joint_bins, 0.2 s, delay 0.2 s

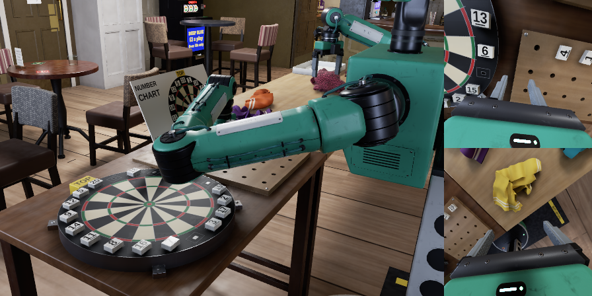R joints 104 91 -78 122 -76 112 -118, 393 -479 252, -1 0 -100, -48 -88 0, 110. L joints 73 33 -73 112 79 -102 76, 523 102 76, -1 1 -100, 0 -100 -1, 46. Torso joints 572. Base. Camera -64 1085 545, 47 -80 -37, -86 -52 2

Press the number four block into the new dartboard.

128 128 128 128 128 128 128 255 131 108 125 101 124 131 122 107 129 128 128 128
